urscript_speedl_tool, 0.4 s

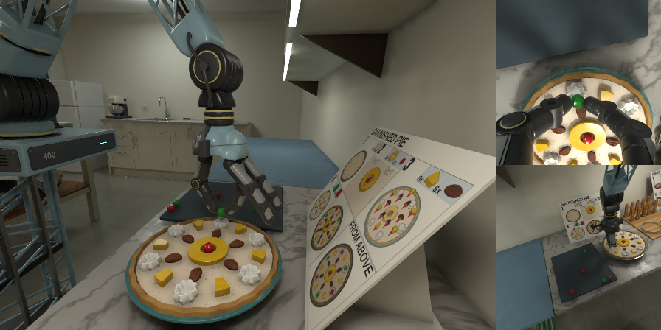R -51 213 456, 3 100 -1, 92 -3 -39, 13, tips 0 -20 176, 30 118 163, 0 16 178, -30 117 162. Camera 305, 1 25 97, 100 -3 0

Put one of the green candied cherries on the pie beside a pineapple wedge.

speedl(in_tool([0.003, -0.005, 0.023, 0.00, 0.00, 0.00]), a=5)
rq_move(239)
set_thumb([0.000, 0.000, 0.000])
set_index([0.000, 0.000, 0.000])
set_middle([0.000, 0.000, 0.000])
set_ring([0.000, 0.000, 0.000])
